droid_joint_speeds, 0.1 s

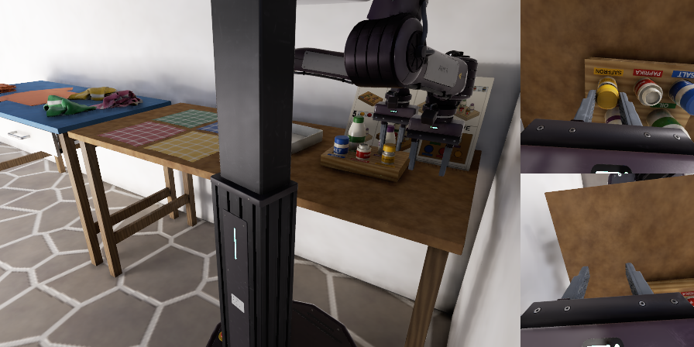R joints -35 4 5 115 -33 -79 18, 260 -226 902, 0 0 -100, -20 98 0, 58. L joints 7 -7 -44 75 0 -85 56, 376 -76 894, 0 0 -100, -20 98 0, 36. Torso joints 946. Base. Camera -568 -489 1232, 64 65 -41, 71 -70 -1

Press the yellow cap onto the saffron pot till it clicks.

[0.00, 0.00, 0.00, 0.00, 0.00, 0.00, 0.00, 0.47, 0.00, 0.00, 0.01, -0.05, 0.00, 0.05, -0.01, 1.00, 0.000, 0.000, 0.000, 0.00]
